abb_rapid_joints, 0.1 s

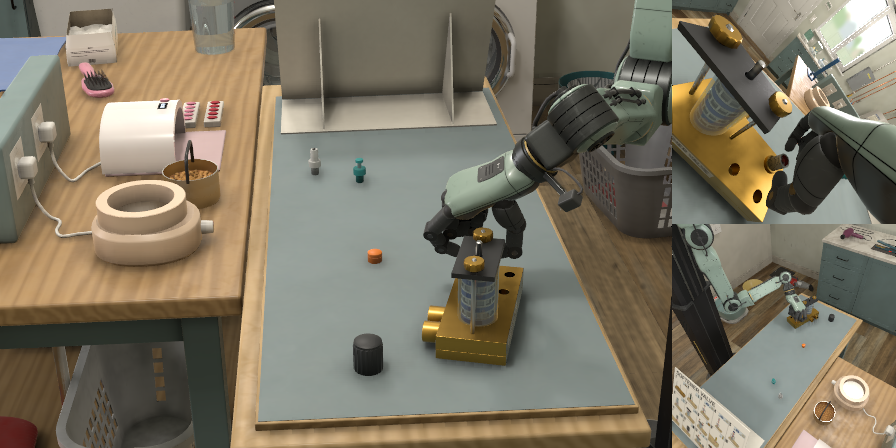R joints -43 3 105 -43 -100 53, 474 176 72, -6 -24 -97, 90 -43 5, 23, tips 22 26 129, 23 83 130, 8 54 81, -14 50 72. Torso joints 793. Base. Camera 1059 1447 808, -26 -86 -44, -95 31 -3
MoveAbsJ [-42.8,2.8,105.3,-42.7,-100.2,52.6], vmax, fine, tool0;
g_MoveTo 22.9;
Set_thumb [22.2,26.4,129.5];
Set_index [22.9,82.9,130.5];
Set_middle [8.4,53.7,81.1];
Set_ring [-13.9,49.7,72.1];
Set_torso [792.5];
Set_base [0.0,0.0,0.0];

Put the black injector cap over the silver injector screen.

MoveAbsJ [-42.3,4.8,108.4,-43.3,-103.7,48.7], vmax, fine, tool0;
g_MoveTo 34.8;
Set_thumb [18.2,17.3,138.5];
Set_index [20.9,92.9,135.5];
Set_middle [7.4,52.7,87.1];
Set_ring [-13.9,48.7,78.1];
